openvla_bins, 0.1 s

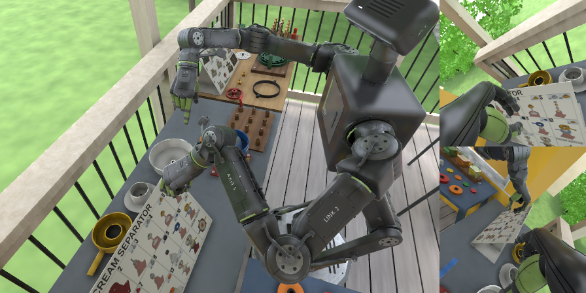R -95 -119 905, 1 72 70, -22 68 -70, 72, tips 15 -12 123, 15 106 124, 6 44 74, -10 40 66, -21 39 60. L -116 122 774, -4 70 71, 98 -13 18, 17, tips 15 -31 124, 24 -63 125, 6 -63 125, -10 -40 66, -21 -39 60. Base. Camera 964, -1 -69 -72

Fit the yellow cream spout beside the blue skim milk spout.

128 128 128 128 128 128 191 128 128 128 128 128 128 128 128 128 128 128 128 128 128 128 128 128 128 128 128 128 46 128 128 128 128 128 128 128 128 128 128 128 128 128 128 128 137 136 115
